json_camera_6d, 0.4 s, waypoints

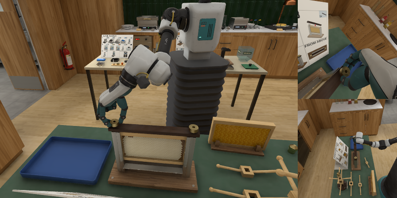R -114 74 568, 2 86 50, -97 13 -20, 22, tips 15 29 124, 24 67 125, 6 66 125, -10 40 61, -21 40 56. Base. Camera 599, -2 -86 -50
{"arm": {"position": [-0.114, 0.074, 0.568], "rotation": [0.238, 0.485, -0.842, -0.971, 0.134, -0.197], "gripper": 0.022, "thumb": [0.015, 0.029, 0.124], "index": [0.024, 0.067, 0.125], "middle": [0.006, 0.066, 0.125], "ring": [-0.010, 0.040, 0.061], "little": [-0.021, 0.040, 0.056]}, "base": [0.000, 0.000, 0.000]}

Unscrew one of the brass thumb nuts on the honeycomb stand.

{"arm": {"position": [-0.115, 0.074, 0.568], "rotation": [0.915, 0.192, -0.354, -0.402, 0.471, -0.785], "gripper": 0.007, "thumb": [0.017, 0.048, 0.118], "index": [0.023, 0.054, 0.122], "middle": [0.006, 0.058, 0.121], "ring": [-0.010, 0.041, 0.058], "little": [-0.021, 0.040, 0.052]}, "base": [0.000, 0.000, 0.000]}
